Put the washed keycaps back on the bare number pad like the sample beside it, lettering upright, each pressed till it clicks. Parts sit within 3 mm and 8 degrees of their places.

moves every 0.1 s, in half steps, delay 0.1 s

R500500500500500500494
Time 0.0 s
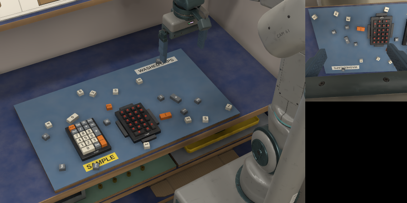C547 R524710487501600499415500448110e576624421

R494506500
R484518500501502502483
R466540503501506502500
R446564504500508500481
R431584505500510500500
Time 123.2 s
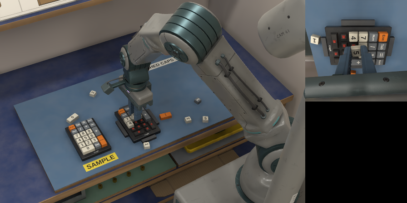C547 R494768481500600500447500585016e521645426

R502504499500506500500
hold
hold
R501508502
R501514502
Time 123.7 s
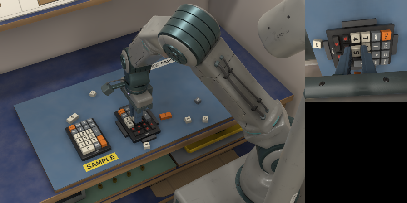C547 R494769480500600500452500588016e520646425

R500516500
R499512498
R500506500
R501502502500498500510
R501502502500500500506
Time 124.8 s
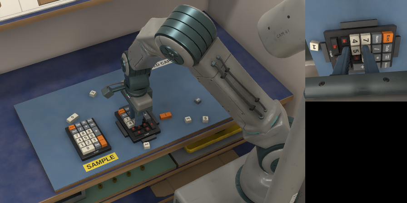C547 R494771480500600500452500587022e519647426

R500494500500500500478
hold
hold
hold
R500502500
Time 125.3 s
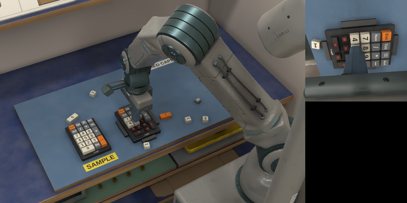C547 R494770481500600500452500587000e520646426

R500510500
R500518500
R500526500e484514506
R502528499e482516507
R502530499e484516508
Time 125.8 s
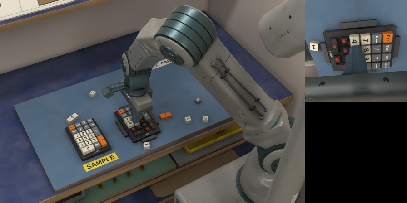C547 R494771480500600500452499587000e518647426

Re486514509
R502530499
hold
R502526499
R502506499
R504484499499498498500
R514476501500492500500
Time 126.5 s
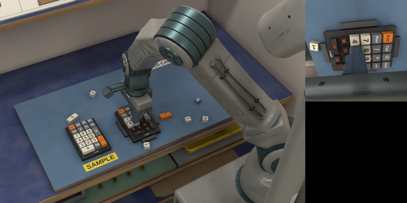C547 R494771480500600500451500587000e518648426

R532476504500482500528
R563488510500466500500
R588496515500450500500
R608498517500440500500
R615500519500436500500
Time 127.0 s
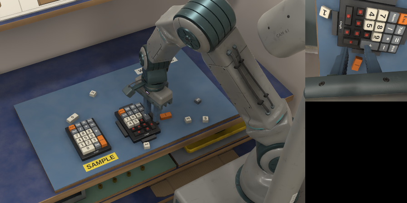C547 R509767483500600500428500570028e527641430

R616500517502434499500
R616502517502436499500
R612506516502438499500
R602512516500442497500
R576514512500456497500
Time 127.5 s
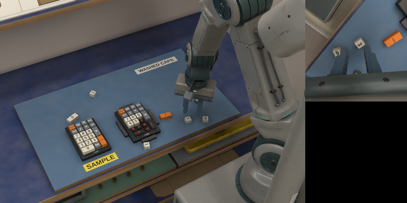C547 R539768487499600500402499520028e546634442

R548514507499474498500
R523510502500488500500
hold
hold
hold
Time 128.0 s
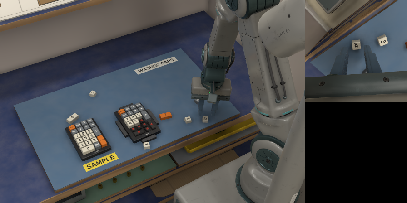C547 R548771488500600500400500502028e552633448

R500516500
R499530498499498498500
R499532498
R500524500500500500500
hold
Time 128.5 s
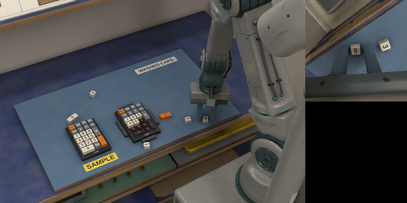C547 R547776488500600499400500501028e549636452

R500504500500500500472
hold
R500500500
hold
hold
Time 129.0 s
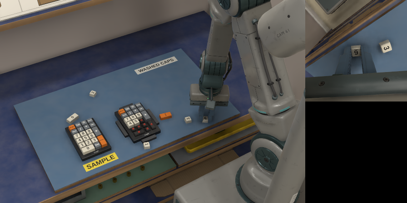C547 R547777488500600500400500501016e549637453

hold
R500498500
R500484500
R499466498
R487458497501496502500
R471460496500492500500e500486453
R444470495500484500500e485494460
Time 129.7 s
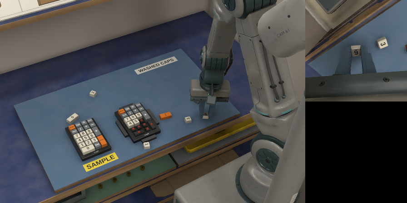C547 R546771488500600500400500500016e551634448

R417480491500474500500
R400490490500470500500
R393498488500468500500
R392500486500468500500
R393500488500468500500
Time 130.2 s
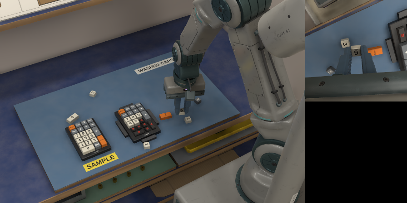C547 R525766486501600500402501478016e544634440

R399500488498468501500
R406504490500470503500
R431508492501480502500
R458512496500488500500
R480510498
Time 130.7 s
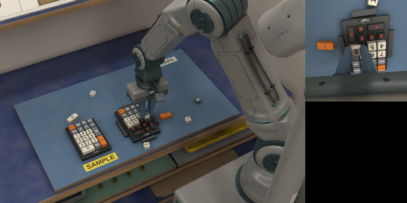C547 R501767483500600500411500454016e533639439

hold
hold
hold
hold
R501506502500498500500
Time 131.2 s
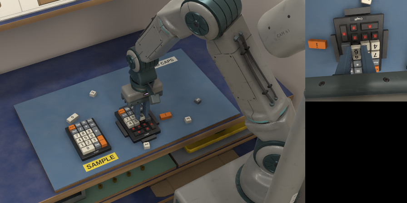C547 R498769483500600500412500452016e531640439

R503512500
R502514499
R500512500
R500508500
R500504500500500500510
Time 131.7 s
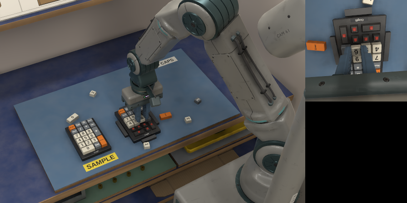C547 R498771483500600500413500451016e530642440

R500500500501500502506
hold
R500500500500500500500
hold
R500494500
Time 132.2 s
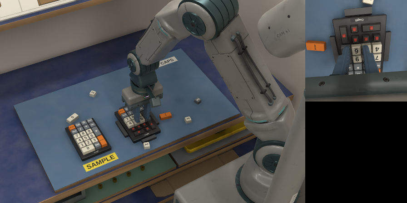C547 R498771483500600500413500451022e530642441

R500488500
R500490500
R500494500500500500478
hold
hold
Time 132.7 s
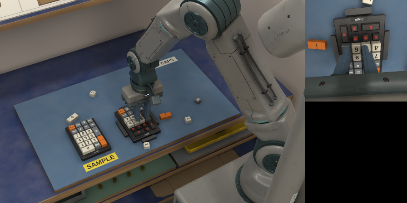C547 R498770483500600500413500451004e531641440

hold
R500502500
R500510500
R500518500
R500526500
R500530500
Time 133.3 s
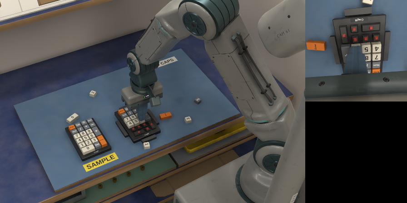C547 R498771483500600500413500451000e530642441

R500530500
hold
R500530500
hold
R500526500
R500506500
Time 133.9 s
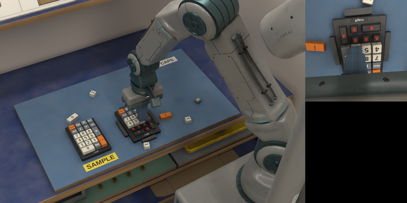C547 R498772483500600500413500451000e530642441

R502486493499502498500
R508480460500516500500
R516486419501532502528
R517504399500538500500e513480437
R517512405500536500500e505488444
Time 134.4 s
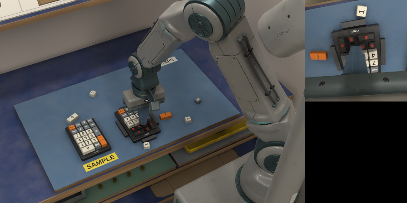C547 R500769474500600500408500462000e533639435

R511510441500524500500
R505502478
hold
hold
hold
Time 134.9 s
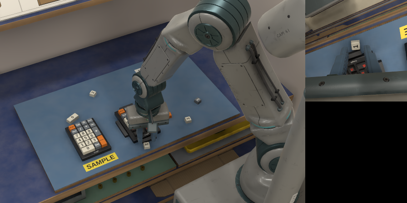C547 R502771461500600501402500478028e534637427

hold
R501516502
R503530500
R503532500
R500524500
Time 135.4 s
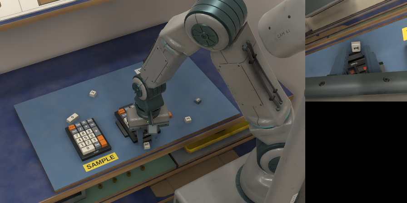C547 R503774461500600500402500478028e532638428

R500514500
R500506500498500501472
hold
R500500500500500500500
hold
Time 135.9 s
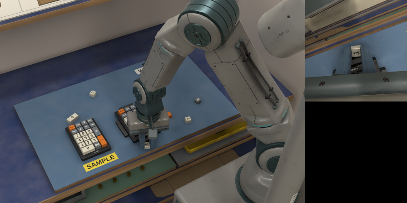C547 R503777461500600500402500478017e529640431

hold
hold
R500498500
R500486500
R500472500
R503462500
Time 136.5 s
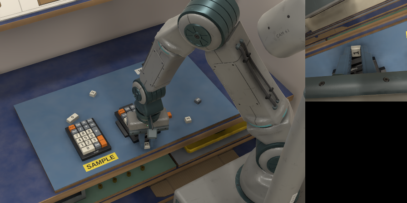C547 R502776461500600500402500478016e530639430

R500462500500498500500
R498466501500488500500
R495472507500474500500
R492484512500450500500
R486496517500428500500
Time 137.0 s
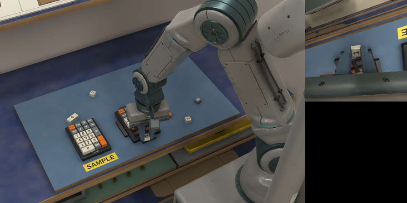C547 R502767462500600500405500469016e537635427

R482500523502414499500
R482500523502408499500
R482500523500406500500
R482500523500406500500
R482500523500406500500e499508527
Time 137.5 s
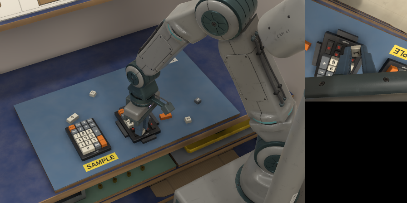C547 R498766467500600500452500412016e538636434

R482500523501406502500
R483502520501410502500
R484502521503418500500
R489508515502438499500
R492512509500460500500
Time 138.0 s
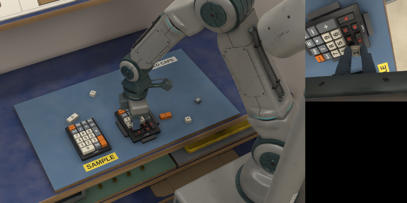C547 R493767473500600500532500405016e538638442

R497510503500482500500
hold
R500500500500500500500
R500500500
hold
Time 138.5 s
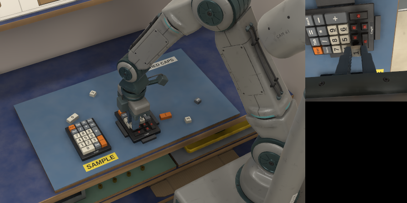C547 R492769474500600500549500413016e537639445

R500506500
R501514502
R501516502
R500512500
hold
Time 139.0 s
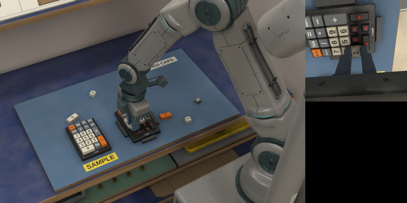C547 R492771474500600500548500412016e536640446

R500502500500500500510
R500502500500500500505
hold
hold
R500500500
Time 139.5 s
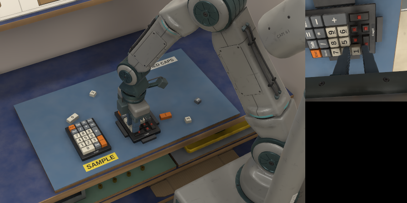C547 R492771474500600500548500412021e535641446

R500494500
R500490500
R502490499
R500494500500500500478
hold
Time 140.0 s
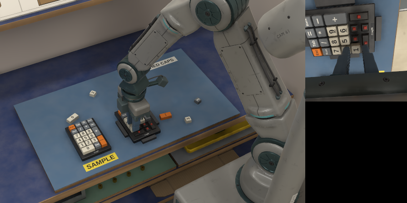C547 R492770474500600500548500412021e536640446

hold
hold
hold
hold
hold
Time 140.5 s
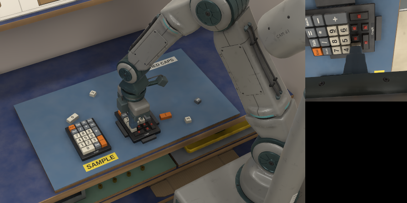C547 R492770474500600500548500412000e536640445

R500508500
R500518500
R500528500
R501530502
R501532502
hold
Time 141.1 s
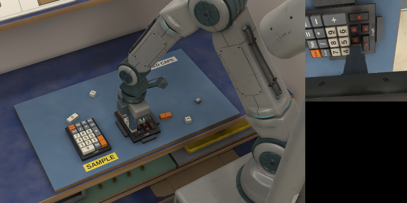C547 R492772474499600500548501413000e535641446

hold
R500506500
R500484503
R493476511500506500500
R482476523500516500528
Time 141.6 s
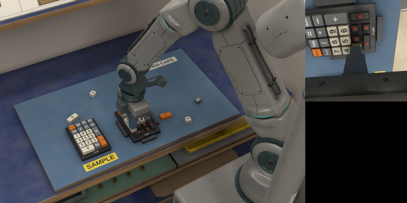C547 R492770474500600500548500412000e536640446

R460488546500530500500
R442496567500542500500
R432500581500552500500
R429500586500556500500e444548526
R427500587498556501500e444554526
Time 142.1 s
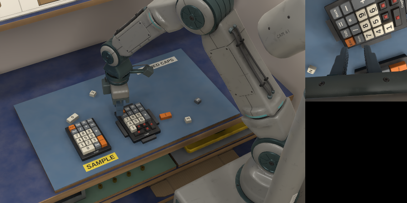C547 R479768490501600500515500401028e530645450

R427502587500556503500
R430506585501554502500
R436512577501548502500
R453516555500536500500
R471516534500522500500
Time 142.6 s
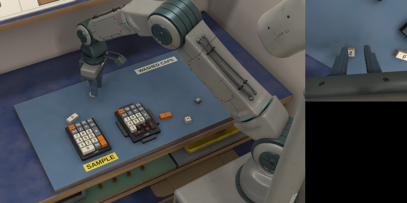C547 R461769511500600500468500405028e515662458

R487508516501510502500
hold
hold
R500500500
R500504500
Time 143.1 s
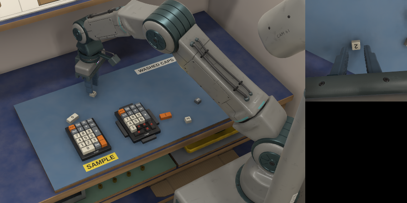C547 R459771514500600500462500408028e513667460

R500516500
R503528500
R503530500
R500524500
R500512500
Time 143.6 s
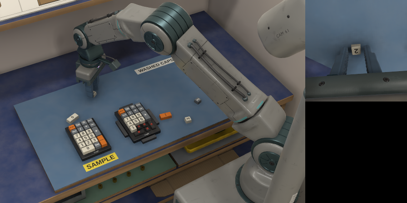C547 R459776514500600500462500408028e512669461

R500506500500500500472
hold
hold
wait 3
R500498500
R500482500
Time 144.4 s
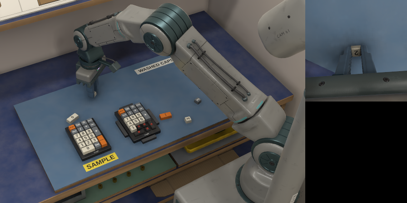C547 R459777514500600500462500408016e511670461

R502466499
R511456491500506500500
R523460478500512500500
R544468456500522500500
R563478435500532500500
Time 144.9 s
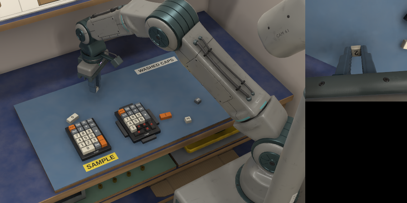C547 R462769511500600500456500410016e514664459

R576488423500538500500
R581496419499540498500e534442441
R583500418499542498500e534448441
R581502419499542498500e538452445
R578502422497540500500e538456452
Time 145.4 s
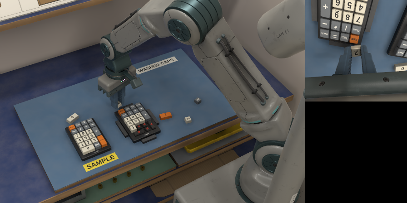C547 R482767490500600500428500431016e523648444

R572504430497536500500
R554508447500526500500
R534512466500516500500
R514508486499508498500
hold
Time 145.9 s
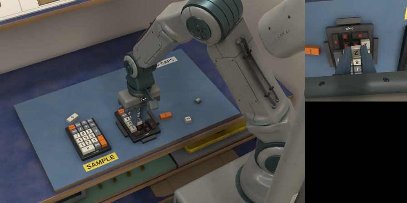C547 R496768476500600500413500451016e531640435

R500500500
hold
R500502500
R500508500
R500514500
R501516502
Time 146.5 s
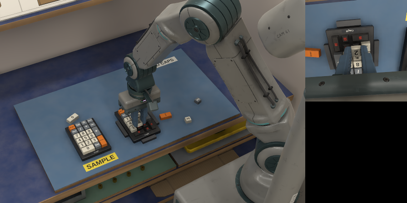C547 R496770476500600500413500451016e531640435

R498512501
R500508500
R500502500500498500510
R500502500500500500506
hold
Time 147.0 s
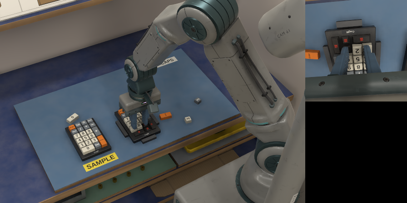C547 R497771476500600499413500451026e529641436

R500496500
R500490500
R500490500
R500494500501500502478
R500498500
